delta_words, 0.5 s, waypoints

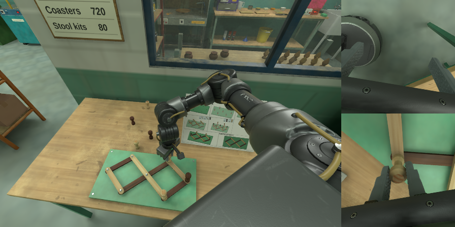R -9 678 350, 1 100 0, -64 0 -77, 25. L -530 605 -77, 0 100 0, -63 0 78, 110. Base. Camera 769, 0 72 69, 100 0 0

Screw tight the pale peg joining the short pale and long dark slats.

R right 0 tipnear 1 ccw 59 open 15 L right 0 B500500500
